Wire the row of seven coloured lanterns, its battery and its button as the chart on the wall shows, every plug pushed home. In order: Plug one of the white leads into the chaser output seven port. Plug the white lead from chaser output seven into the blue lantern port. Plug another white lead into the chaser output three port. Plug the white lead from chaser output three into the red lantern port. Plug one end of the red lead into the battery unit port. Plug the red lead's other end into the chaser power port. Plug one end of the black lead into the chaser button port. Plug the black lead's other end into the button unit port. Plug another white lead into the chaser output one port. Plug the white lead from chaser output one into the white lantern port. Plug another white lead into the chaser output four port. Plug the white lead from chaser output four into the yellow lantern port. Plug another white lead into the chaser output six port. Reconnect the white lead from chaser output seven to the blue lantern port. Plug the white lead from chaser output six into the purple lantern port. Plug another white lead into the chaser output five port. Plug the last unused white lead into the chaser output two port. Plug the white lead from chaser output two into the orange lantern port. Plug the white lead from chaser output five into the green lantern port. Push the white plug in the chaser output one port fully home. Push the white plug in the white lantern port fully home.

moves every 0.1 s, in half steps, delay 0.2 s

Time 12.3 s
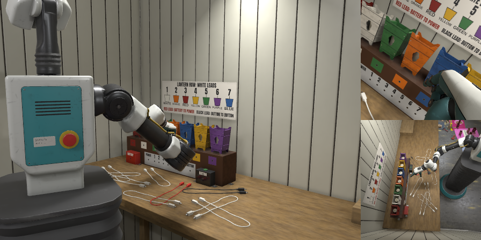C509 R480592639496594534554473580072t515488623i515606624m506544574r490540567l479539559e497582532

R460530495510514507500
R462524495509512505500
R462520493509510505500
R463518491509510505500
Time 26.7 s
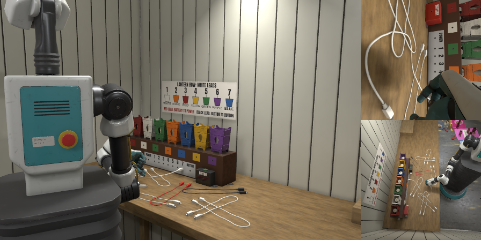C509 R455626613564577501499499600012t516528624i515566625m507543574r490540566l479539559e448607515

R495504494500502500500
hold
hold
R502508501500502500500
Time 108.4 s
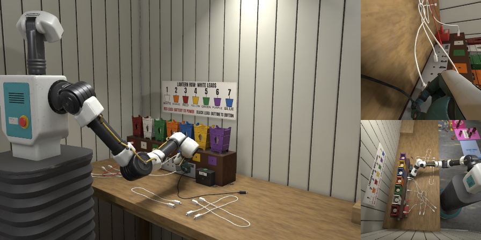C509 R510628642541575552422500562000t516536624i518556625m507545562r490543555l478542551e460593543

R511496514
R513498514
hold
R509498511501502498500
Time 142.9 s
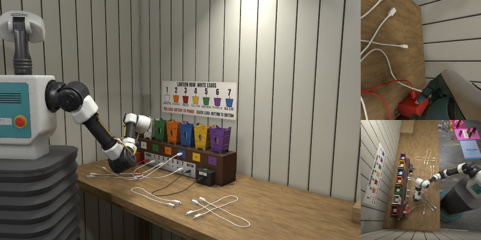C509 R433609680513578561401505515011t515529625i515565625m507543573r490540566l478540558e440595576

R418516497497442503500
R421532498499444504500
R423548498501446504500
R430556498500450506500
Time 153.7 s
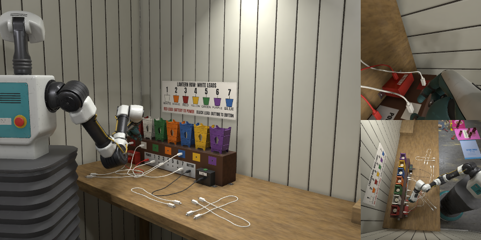C509 R442596685537579549416506554010t515529624i515566625m506543572r490541564l478540558e433595585

R507498454488482492500l501499501
R502498473m500500501
hold
hold
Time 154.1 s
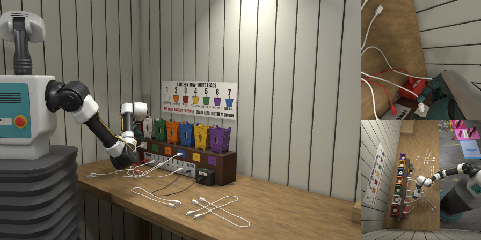C509 R444596675535581547410515542011t515529624i515566625m506544574r490540566l479539560e442593578

hold
hold
hold
B499499500
B498495499
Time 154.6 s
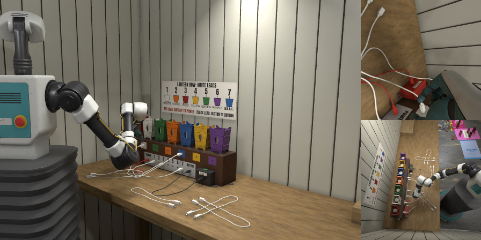C509 R444597675535581547410514542011t515529624i515566625m506543574r490540566l479539560e443593578

B495490497
B492485496
B490480494
B488476493
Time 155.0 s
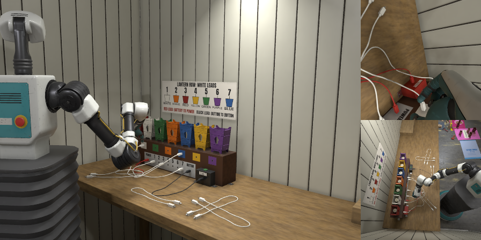C509 R447597673535581546411515543011t515529624i515566625m506543574r490540566l479539560e447593575

B485472492
B483468491
B482466490
B481464489
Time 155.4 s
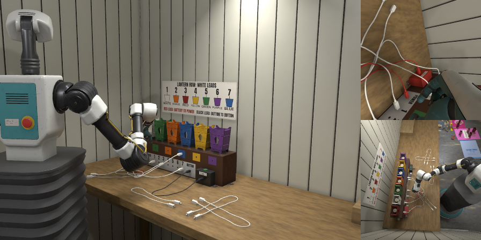C509 R461597664536581545412515545011t515529624i515566625m506543574r490540566l479539560e459593565

B481463489
B480462489
B480461488
B480462488
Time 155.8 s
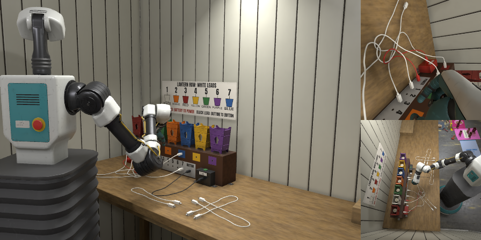C509 R480597650538581544413514548011t515529624i515566625m506543574r490540566l479539560e475593552

B481464489
B482465490
B483468491
B485472492
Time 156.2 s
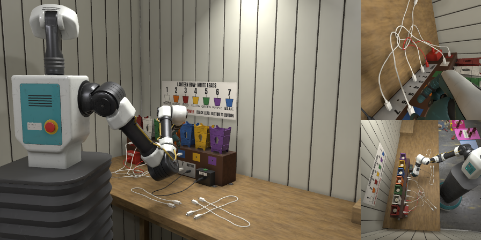C509 R499597636539581543415514551011t515529624i515566625m506543574r490540566l479539560e490593538

B488476493
B490479494
B491484495
B494489497
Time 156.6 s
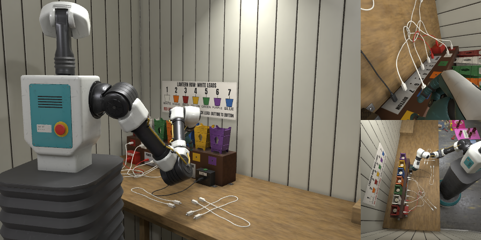C509 R513596625540581542416514553011t515529624i515566625m506543574r490540566l479539560e500593529

B497494498
hold
hold
hold
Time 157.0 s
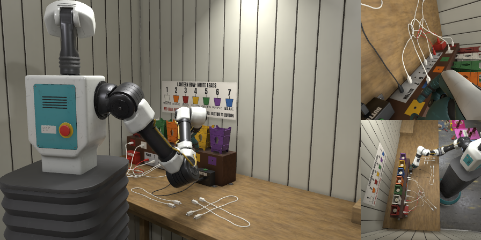C509 R517596621541581542417514553011t515529624i515566625m506543574r490540566l479539560e503593526

hold
hold
hold
hold
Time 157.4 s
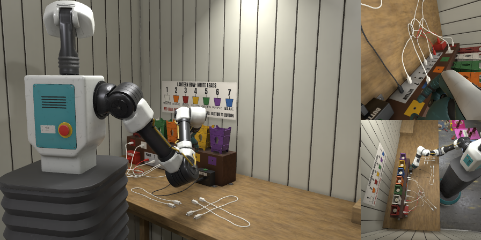C509 R517597622541581542417515553011t515529624i515566625m506543574r490540566l479539560e504593526

hold
hold
R501510488498486499500
R508526473494470500500
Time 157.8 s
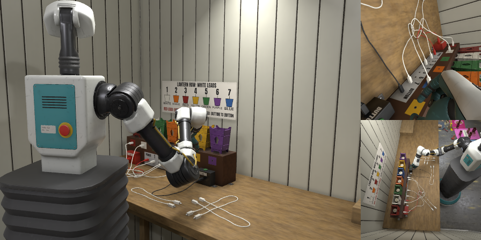C509 R517597621541581542417514553011t515529624i515566625m506543574r490540566l479539560e503593526

R514536460491460502500
R516542451493454504500
R517544442494450507500
R516544438496448507500
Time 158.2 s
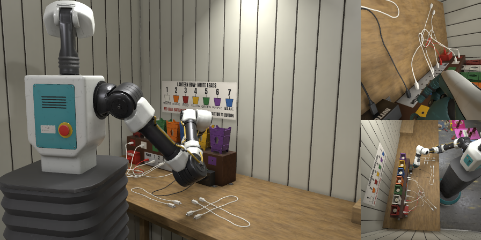C509 R519603615530584546407516532011t515529624i515566625m506543574r490540566l479539560e515586515

R518544432498448508500
R520544425499448510500
R520542418500448513500
R518540416505452512500
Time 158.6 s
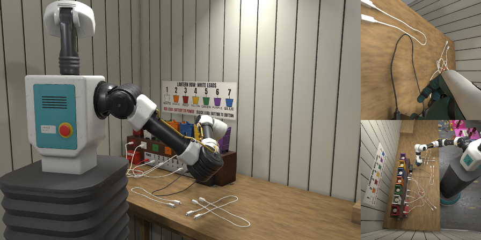C509 R522614601507586551401512494011t515529624i515566625m506543574r490540566l479539560e525576504

R518538416507454512500
R518536416507456512500
R515530421507462512500
R510524430507468510500
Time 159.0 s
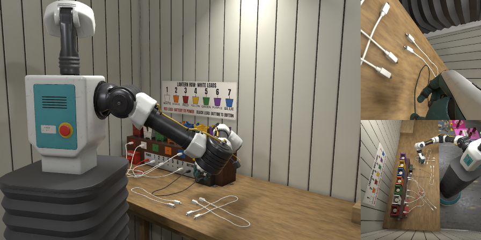C509 R526623583480583553409504459011t515529624i515566625m506543574r490540566l479539560e529569497

R508518444506476508500
R507512456505482506500
R503506476503490503500
hold
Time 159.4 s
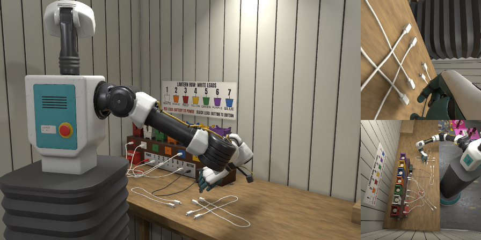C509 R528628569462577551420500441011t515529624i515566625m506543574r490540566l479539560e530567494

hold
R498496501
hold
hold
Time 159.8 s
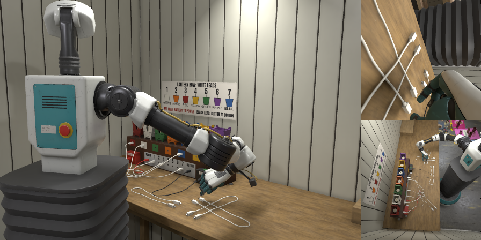C509 R528629567460576551421500438011t515529624i515566625m506543574r490540566l479539560e530567494

R493508502
R488520505500498500500
R488524507
R490522505
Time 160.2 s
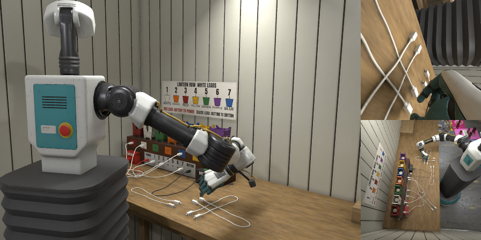C509 R527631567460576551422500438011t515529624i515566625m506543574r490540566l479539560e529569495

R493520504498500499500
R493516502
hold
R498500499t500499501
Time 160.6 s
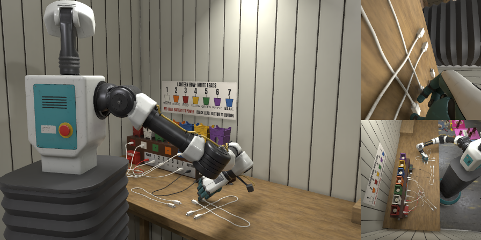C509 R526636568460577550422500437011t515529624i515565625m506543574r490540566l479539560e526575497

R498500499
hold
Rt500505500i500495500
hold
Rt501506500i501494500
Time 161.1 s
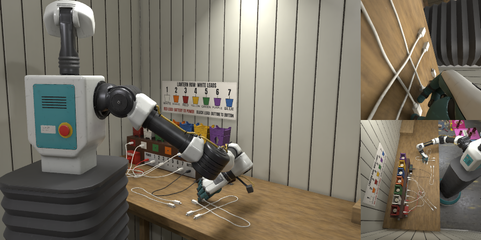C509 R526636568460577550422500437010t514529625i515565626m506543574r490540566l479539560e526575497

Rt501505500i501493500
Rt500505500i501492500
Rt500505500i501491499
Rt500503500i501490499
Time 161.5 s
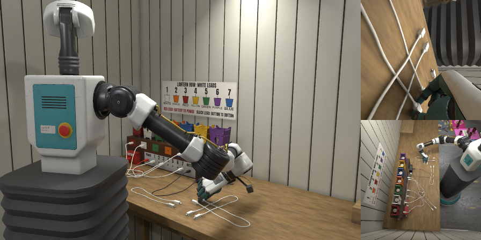C509 R526636568459577550422499437002t515536625i515562627m506543574r490540566l479539560e526574497

Rt501505498i502489497m500500499r500500499
Rt502510496i503484494m500500497r500500497l500500498
Rt502514495i504481493
Rm500500497r500500497l501500497
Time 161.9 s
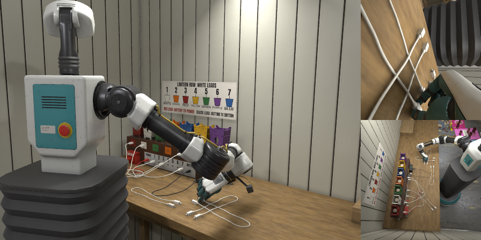C509 R526636568459577550422499437000t515537625i515559627m506543573r490540565l479539559e526575497

Ri503483494m500500497r500500497
Rt501513495m500500497r500500497l501501497
Rm500500497r500500497
hold
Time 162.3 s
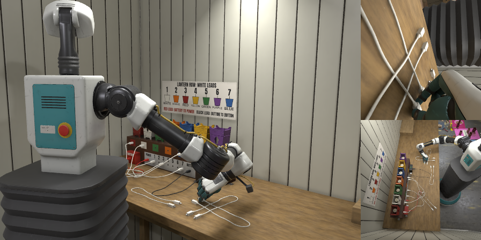C509 R526636568459577550422499437000t515538624i516559627m506544569r491540561l480539556e526575497

Rm500500497r500500497l500500498
hold
R499500502t502515494i503480492m500500497r499501498l500500498
R499490502t503522491i504474488m500501498l500501499
R498474508t503523491i504473488m500501498
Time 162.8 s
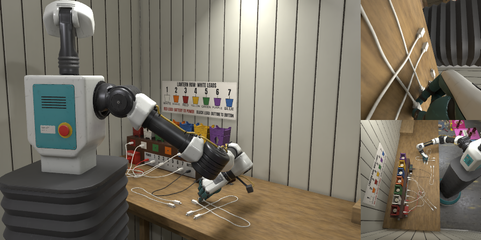C509 R526636568459577550422499437000t515538624i516559627m506544566r491540558l479540553e526575497

R486456525499504498500t503521492i503478491r500501499l500501499
R479444544497510495500t502514495i501485494m500501499
R468446566495518494500t502511497i502487496r500501499l500501499
R460454580494524492500m500500499r500502499
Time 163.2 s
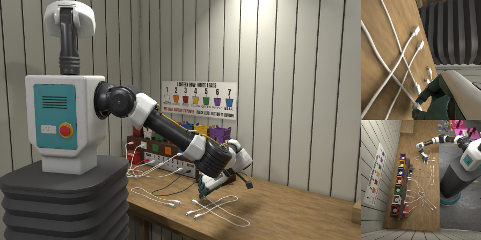C509 R525630572462578550421500439000t515537624i516558626m506545563r490541557l479541552e528571497

R452466586495528490500t502512496
R451470588495532490500t502513495i502486495
R451476582496534493500
R452478578498534493500t502516495i502483494
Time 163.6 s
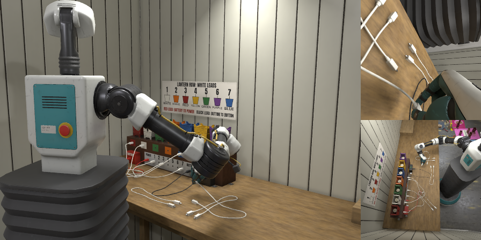C509 R517621590476582552411503455000t516537624i516558627m506545562r490543556l478542551e523579505

R451480575500534492500t502518494i503481493
R453480570500534492500t503521492i504479491
R454480564500534494500t503523491i504477490
R458480557501532496500t503525489i504474488
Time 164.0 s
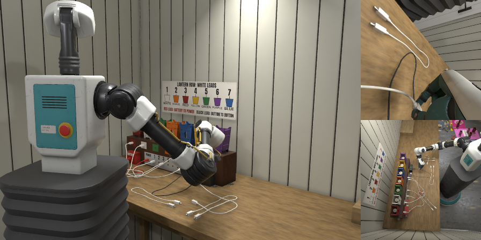C509 R507617607495584554402507479000t516537624i516558626m506545562r490543556l478542551e511589516

R463482548503528497500
R471484535503522497500t505524489
R482490518501512498500t505517494i501481493
Rt504511497i500487496
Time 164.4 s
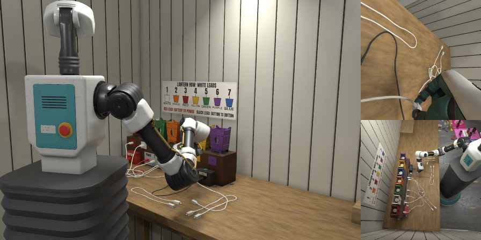C509 R499614619509584554401510501000t514538624i518558626m506545562r490543556l478542551e499596525

Rt504512496
Ri501487495
R498496499t502512496
B499507496
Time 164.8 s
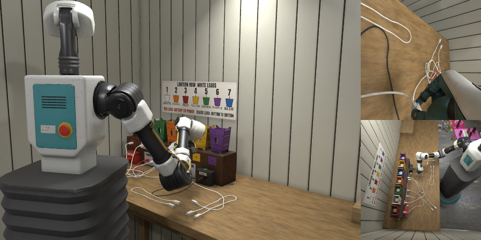C509 R498613620511584553401511505000t517537624i516558627m506545562r490543556l478542551e498597525

B497520490
B495533483
B494542478
B493548475
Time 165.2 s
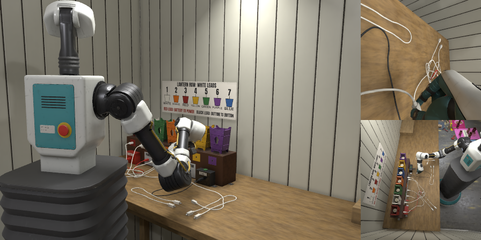C509 R496614619512584553401510507000t517537624i516558626m506545562r490543556l478542551e489597524

Rt500512496 B493549475
B494546477
B495539480
B496527485
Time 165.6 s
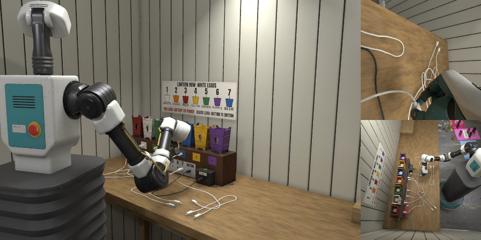C509 R481613614517584552402511514000t517537624i516558626m506545562r490543556l478542551e470597520

B497514492
hold
hold
hold
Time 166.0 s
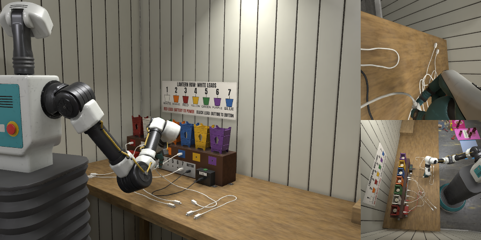C509 R475613612519584551402511518000t517537624i516558626m506545562r490543556l478542551e463596518

hold
hold
hold
Rt499512496
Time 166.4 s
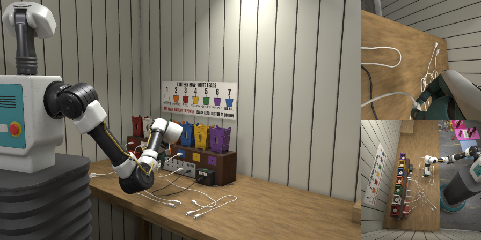C509 R476613612518584552402510518000t517537624i516558626m506545562r490543556l478542551e462597518

hold
hold
hold
R489488524504506501500
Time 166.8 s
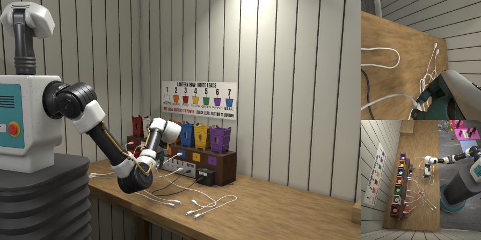C509 R476613612518584552402511518000t516537624i516558626m506545562r490543556l478542551e462597518

R479478550506514502500
R475470572507518504500
R472468581509522505500t501513495i502486495
R475470586510524503500
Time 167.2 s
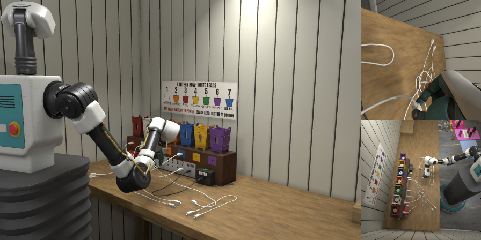C509 R473611619521583553403509525000t515537624i516558626m506545562r490543556l478542551e456598528

R478476589510524503500t502516494i503484494
R485488594510526503500t502518493i503481493
R492504591510526501500t502521492i504479492
R498526587509526498500t502523491i504477491
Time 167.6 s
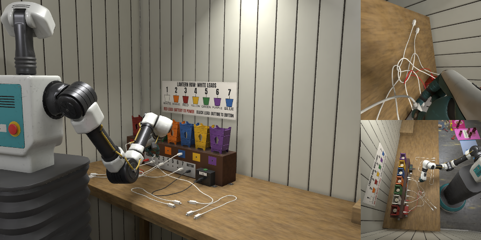C509 R469605639527580554409503541000t515537624i516558626m506545562r490543556l478542551e443595544

R502546578507526498500t503525490i504475489
R507566556507524498500i501474488
R511578532505522497500t507523490
R518572516502516499500i505475489
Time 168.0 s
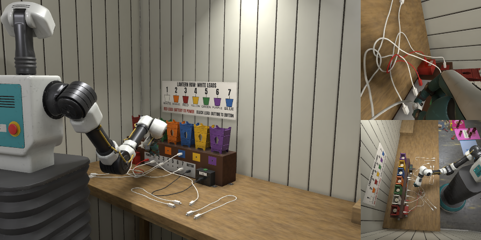C509 R469613657537578551419500558000t512538624i516558626m506545562r490543556l478542551e436590553

R522558509501510498500
R522532509501506498500
R518508511
R511496512
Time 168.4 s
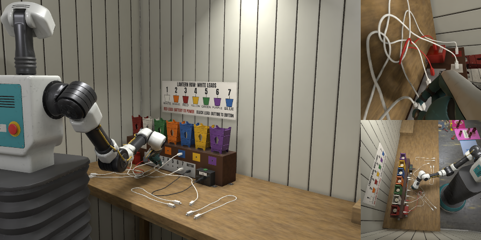C509 R474628661542577548425500566000t515538624i516558626m506545562r490543556l478542551e437589555

R508498509t503517494i503481493
R503496505t503511497i502488496
hold
Rt502512496
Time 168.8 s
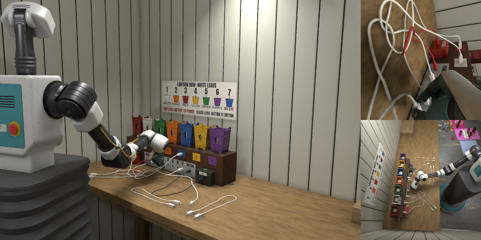C509 R477629664543577548426500567000t515537624i516558626m506545562r490543556l478542551e439586557

hold
R498496499
R499494502502496499500
R503492505503490497500
